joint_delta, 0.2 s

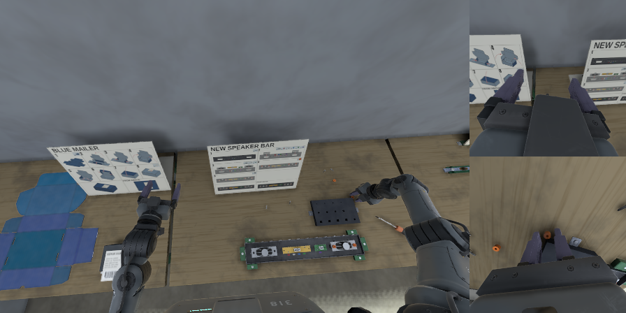R joints 20 52 -35 30 -55 -10 -75, 311 -659 29, 0 0 -100, -86 -50 0, 28. L joints -45 12 0 138 0 -30 0, 370 252 312, 89 -6 -46, -15 -98 -15, 94. Torso joints 638. Base. Head -4 68. Camera 217 -4 946, 37 -3 -93, -7 -100 0

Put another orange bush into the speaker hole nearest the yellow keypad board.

R528476482441512511470500 B500500500
